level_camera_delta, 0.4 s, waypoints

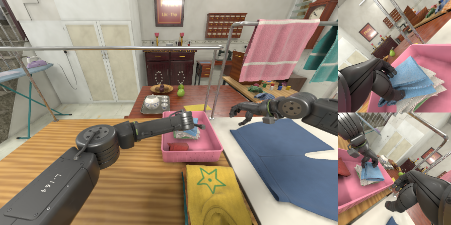R 292 310 438, -14 95 27, -45 -31 84, 35, tips 13 16 104, 18 63 105, 3 64 105, -10 63 102, -24 65 92. L 90 415 537, 4 94 34, -11 34 -93, 44, tips 13 -11 104, 18 -68 106, 3 -67 105, -10 -68 102, -23 -70 92. Base. Head 0 32. Camera 1289, 0 53 85, 100 0 0

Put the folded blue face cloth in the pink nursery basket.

R500500500500500500499t500499500i500501500m500500500r500500500l500500500 L497489482489500501501t500500500i500500499m500500500r500500500l500501500 B500500500 E500500
